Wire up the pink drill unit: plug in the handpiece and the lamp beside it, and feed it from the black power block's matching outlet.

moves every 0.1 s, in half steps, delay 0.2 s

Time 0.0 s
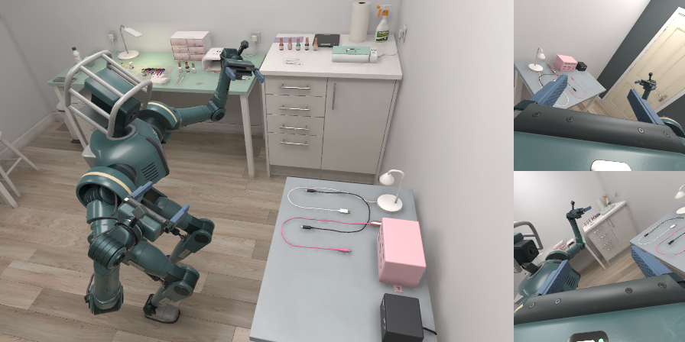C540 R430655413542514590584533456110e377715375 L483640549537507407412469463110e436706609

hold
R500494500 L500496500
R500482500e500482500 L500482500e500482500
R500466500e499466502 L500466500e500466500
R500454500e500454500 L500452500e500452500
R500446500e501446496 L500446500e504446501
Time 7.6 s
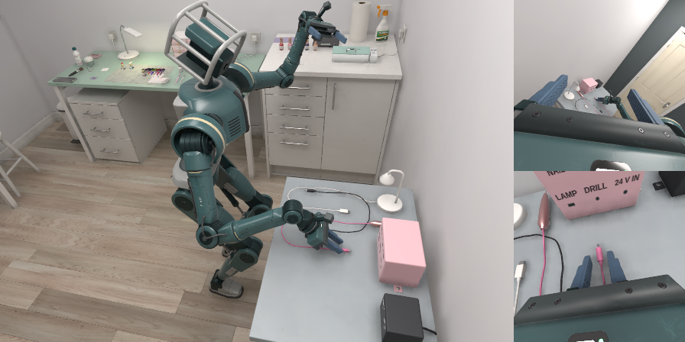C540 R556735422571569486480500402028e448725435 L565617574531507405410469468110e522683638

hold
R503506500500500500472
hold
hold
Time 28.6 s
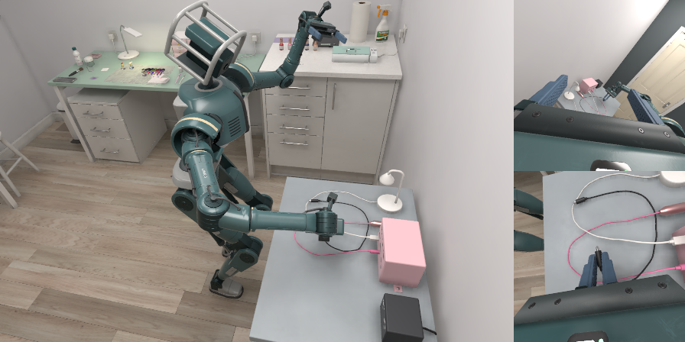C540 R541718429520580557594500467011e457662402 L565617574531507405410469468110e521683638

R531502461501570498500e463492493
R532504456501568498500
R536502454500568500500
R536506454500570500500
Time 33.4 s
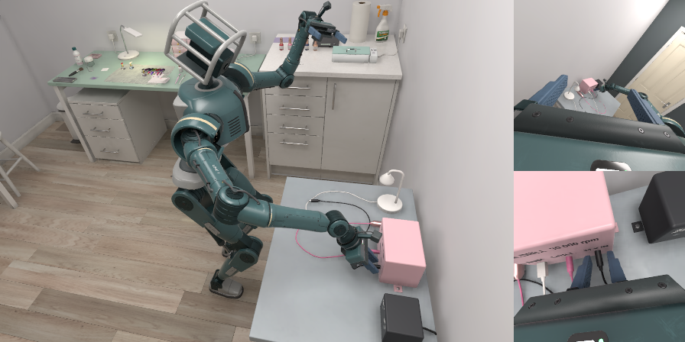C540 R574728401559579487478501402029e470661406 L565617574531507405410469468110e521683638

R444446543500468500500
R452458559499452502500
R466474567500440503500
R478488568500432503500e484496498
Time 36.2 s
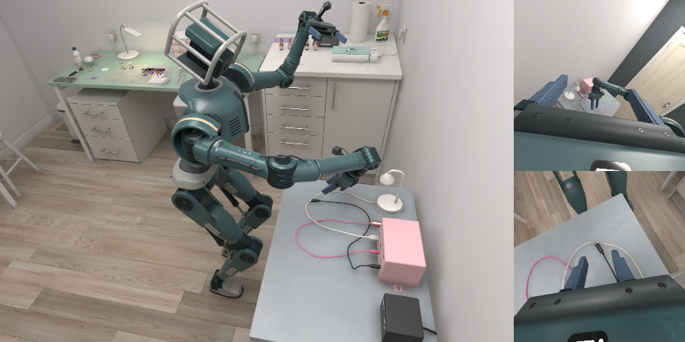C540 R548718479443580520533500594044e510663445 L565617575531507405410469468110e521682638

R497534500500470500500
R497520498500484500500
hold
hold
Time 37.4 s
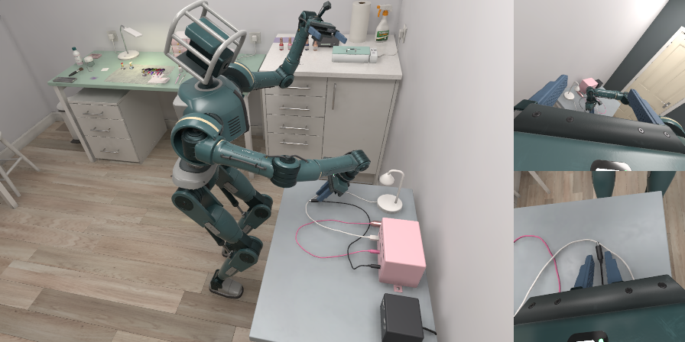C540 R540735481440580503505500600021e509670446 L565617575531507405410469468110e521683638

R496506499
hold
R497506500500500500480
hold
hold
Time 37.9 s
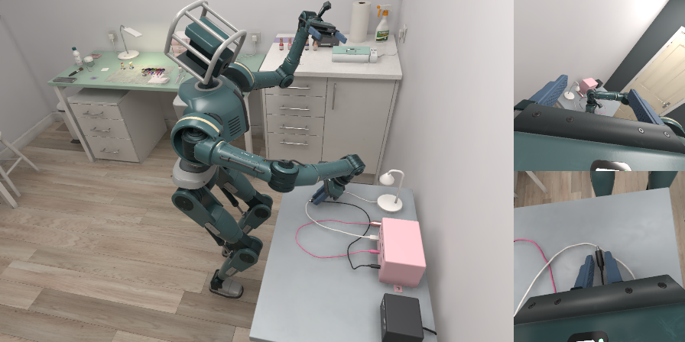C540 R539737481440580504506500600020e508671444 L565617575531507405410469468110e521683638

hold
hold
hold
R499484484499506502500
R500462470499514502500
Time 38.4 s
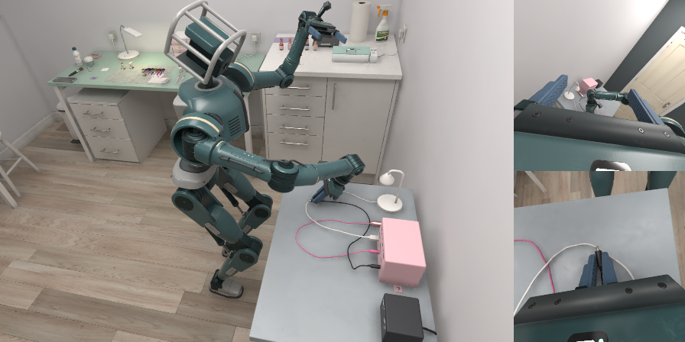C540 R539737481441580504506499600011e508671444 L565617575531507405410469468110e521683638

R505436456500528500500
R503426445500540500500
R501436437500554500500
R498456434502562501500
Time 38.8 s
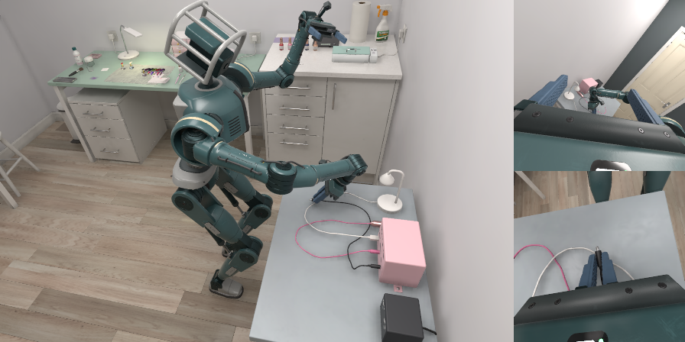C540 R539728474441580512520500598011e504666435 L565617575531507405410469468110e521683638

R500476436503566500500e445486433
R500488438501566498500
R499494440500566500500
R497496439500566500500
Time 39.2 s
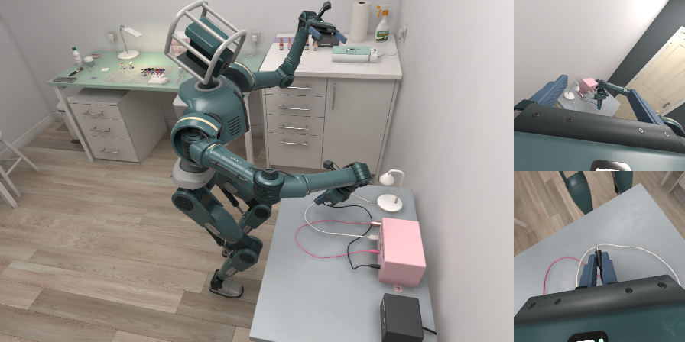C540 R539720460455580539565500576011e492663421 L565617574531507405410469468110e521683638

R497498439500566500500
R500498438500566500500
R503500435501566498500
R504498434501566498500
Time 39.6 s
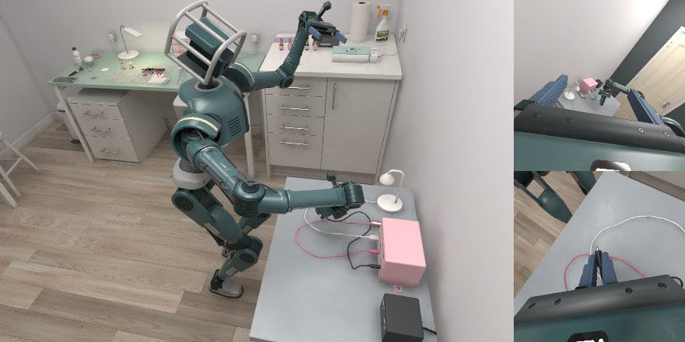C540 R539719447477580555593500538011e478663410 L565617574531507405410469468110e521683638

R505500432500566500500
R506500430500566500500e432490475
R508500427500566500500
R509500423500566500500
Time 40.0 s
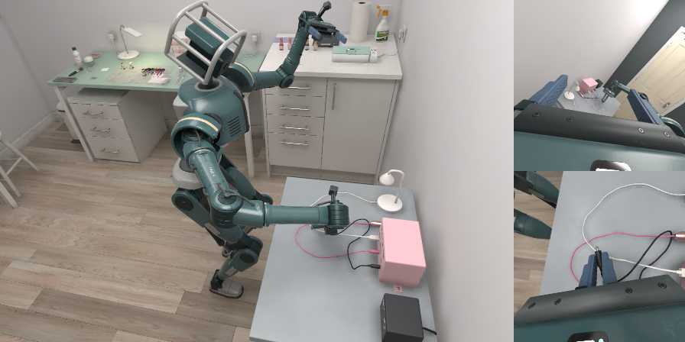C540 R541719433506580560600500491011e463663404 L565617574531507405410469468110e521683638

R512502419498566499500
R514502416498566499500
R517502416501566498500
R519504412500568500500
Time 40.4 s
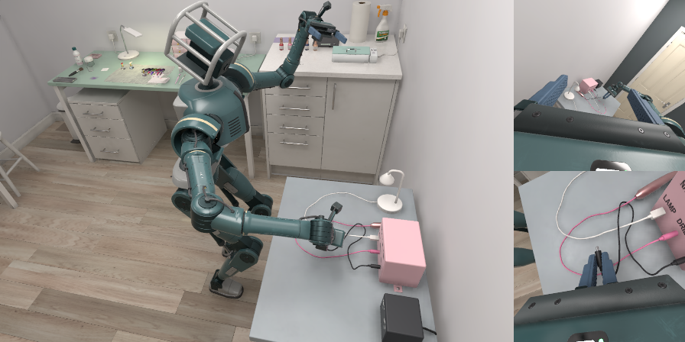C540 R543719417532580550584500446011e452662401 L565617574531507405410469468110e522683638

R519504410500568500500
R518502407498566499500
R518504407498566499500
R518506407498566499500
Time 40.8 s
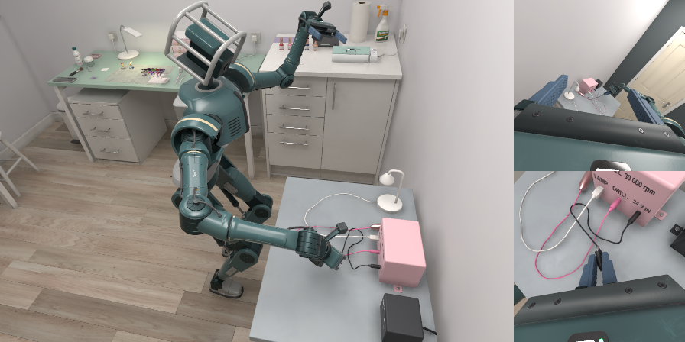C540 R547720398552580530549500413011e447662400 L565617575531507405410469468110e522683638

R517506409500566500500e508490499
R519510412500564500500
R528520424498558499500
R536534440498550499500
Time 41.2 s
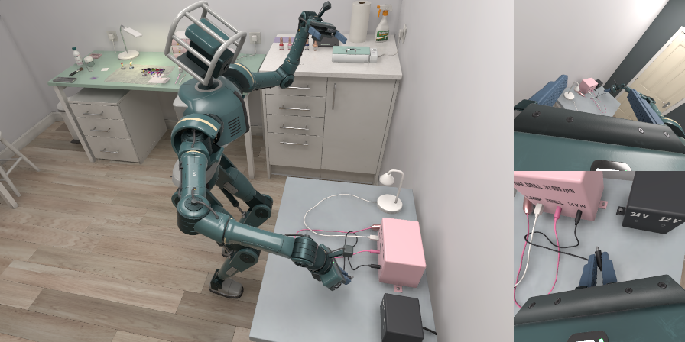C540 R551721382560580506510500401011e449661401 L565617574531507405410469468110e521683638

R538534461500534500500
R531530481500520500500
R516518495
hold
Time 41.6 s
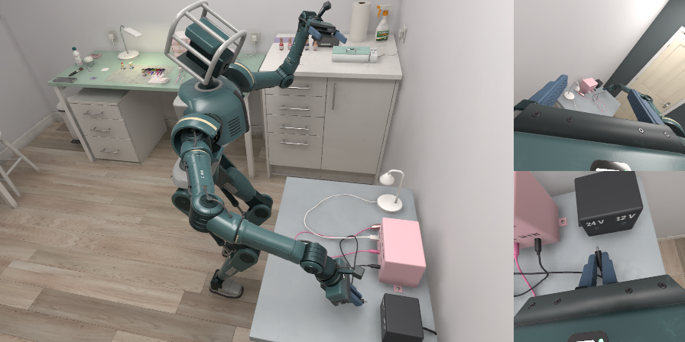C540 R559728370559580487478500402011e459662403 L565617574531507405410469468110e521683638

hold
R502500501500500500500
R502500501
hold
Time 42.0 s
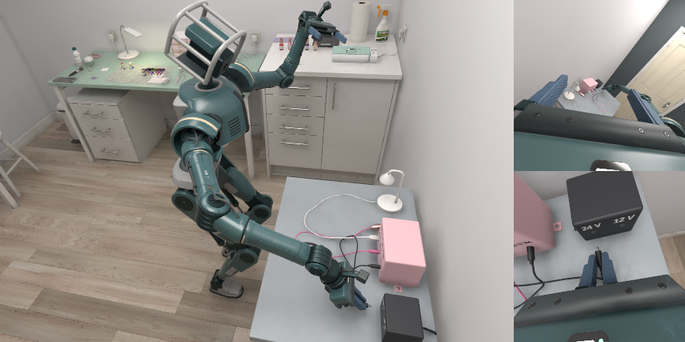C540 R559729370559580486477500403011e460663403 L565617574531507405410469468110e521683638

hold
R504500498
R510500497
R517500497
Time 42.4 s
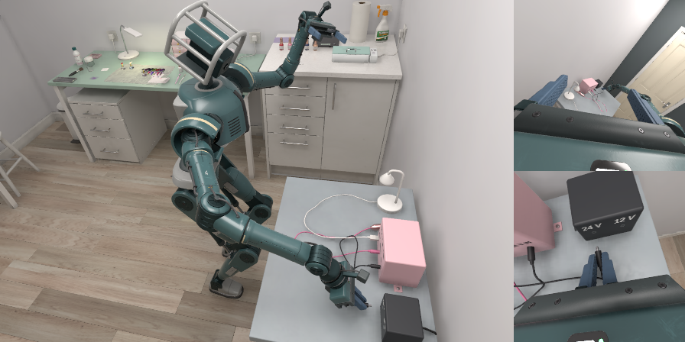C540 R560729370559580486477500403011e460663403 L565617575531507405410469468110e521683638

R522500496
R522500496
R520502497
R518502496
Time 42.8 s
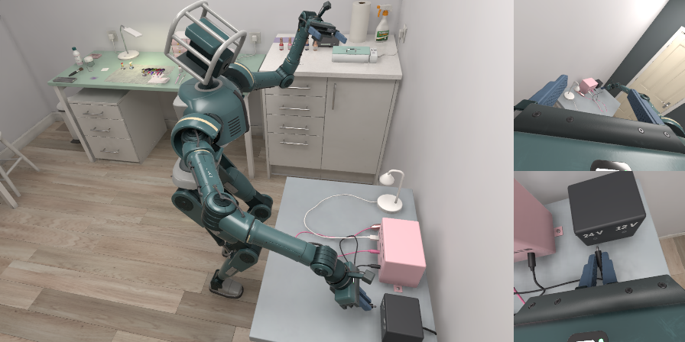C540 R564729369559580487478500403011e465664404 L565617574531507405410469468110e521683638

R515500496
R515498496
R512498497
R515498496
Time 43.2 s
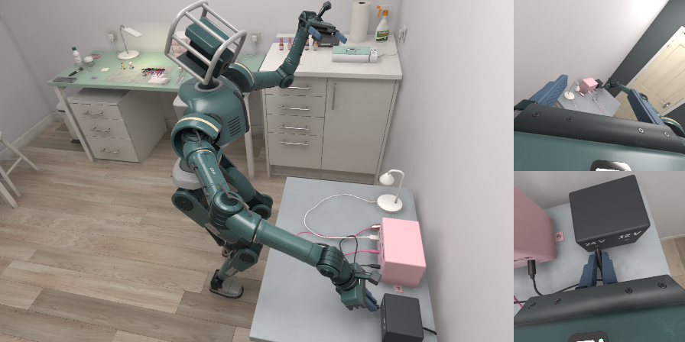C540 R567729369558580487477500403011e469665406 L565617575531507405410469468110e521683638

R518498496
R519496494
R521496495
R518496496
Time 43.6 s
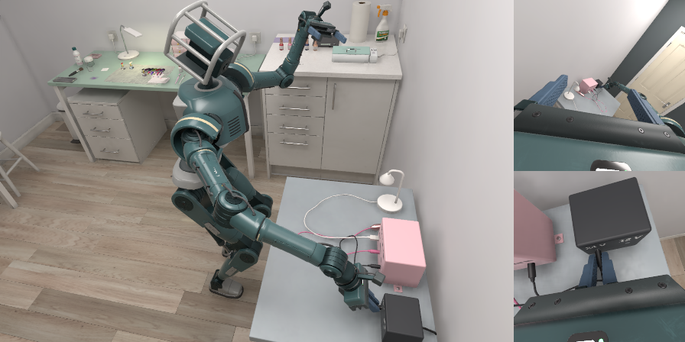C540 R568729368557581487478500402011e472666407 L564617575531507405410469468110e521683638

hold
hold
R510496497
R504498498
R498498499
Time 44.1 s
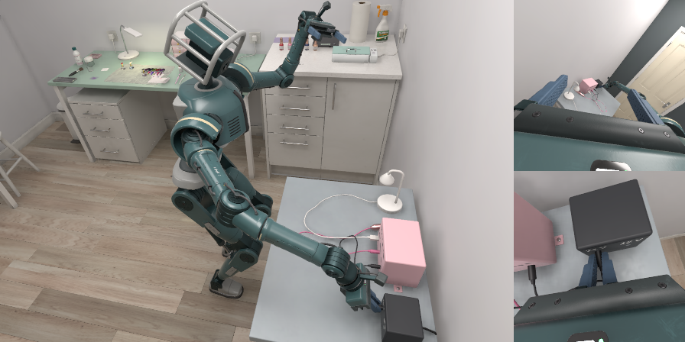C540 R569729368557581487478500403011e472666408 L564617575531507405410469468110e521683638

R496500499
R494500501
hold
hold
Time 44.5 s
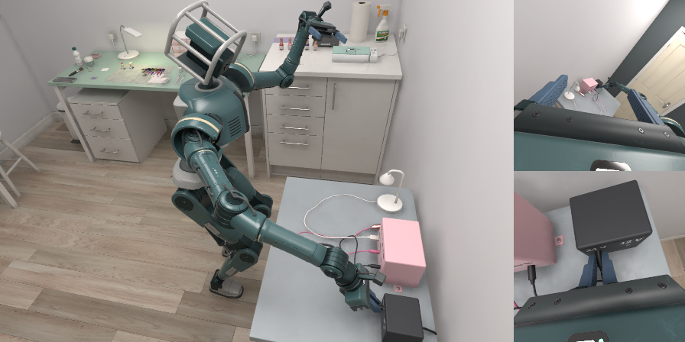C540 R569729368559580486477500403011e471666407 L565617574531507405410469468110e521683638

R497500500
R497500500502500501517
hold
hold
R497500500499500502500
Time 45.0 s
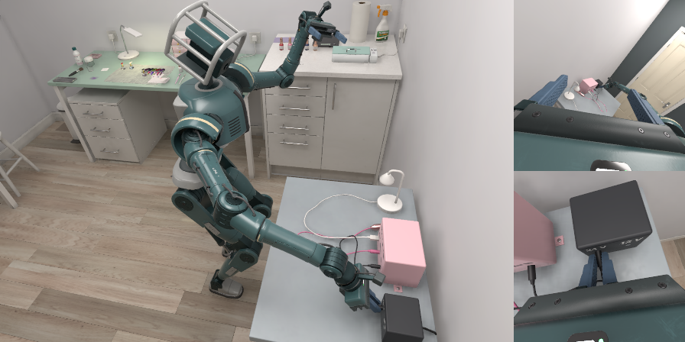C540 R569729368559580487477500403011e471666407 L565617574531507405410469468110e521683638

hold
hold
R498500499
hold
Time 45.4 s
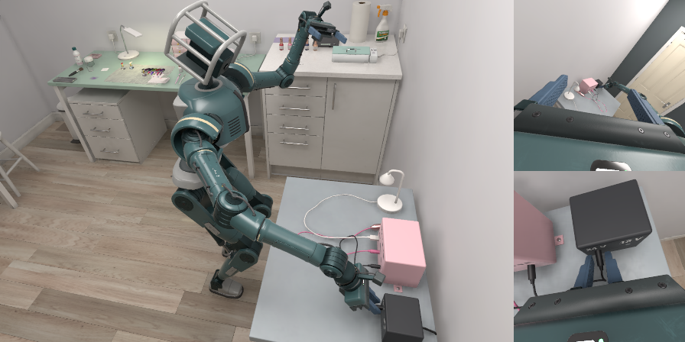C540 R568729368558580486477500403028e471665407 L565617575531507405410469468110e521683638

R497498500500500500522
R485484504
R468468506500500500540
R451448516500500497540
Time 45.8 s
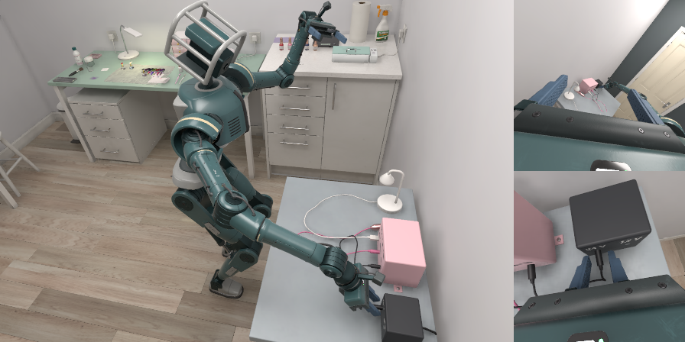C540 R568729368558580486477500403041e469665406 L565617574531507405410469468110e521683638

R442436529499500494540
R444428546498500489540
R452428559497500483538
R460432565497500480500
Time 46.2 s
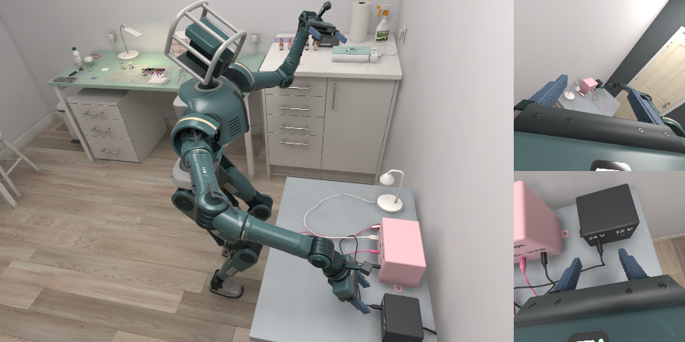C540 R558717373561578485477499403077e451658401 L565617574531507405410469468110e521683638

R467438563496500482500
R478452548498500486500
R486468532500498490500
R494486518
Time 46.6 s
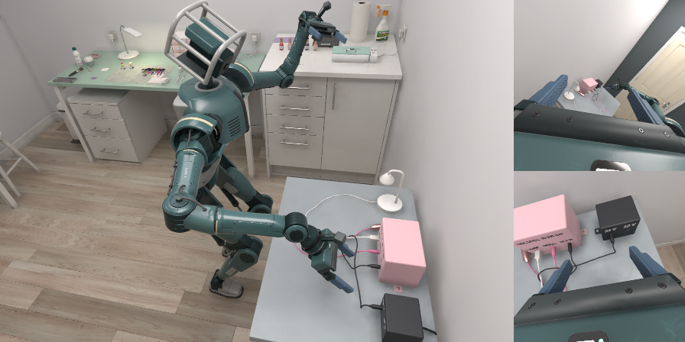C540 R549703386571568483477500403110e435659400 L565617575531507405410469468110e521683638

hold
R500500500500500500500
hold
R500500500
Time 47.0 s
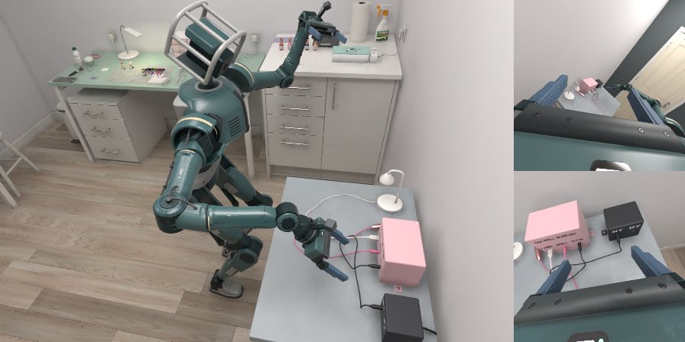C540 R548701388572567483477500403110e433659400 L565617575531507405410469468110e521683638

hold
hold
hold
hold
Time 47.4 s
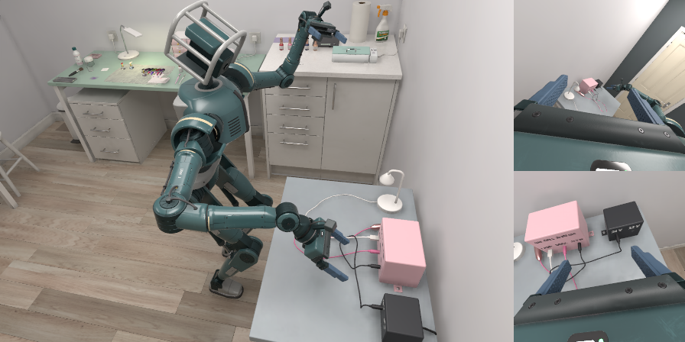C540 R548701388572567483477500403110e433659400 L565617575531507405410469468110e521683638

hold
hold
hold
hold
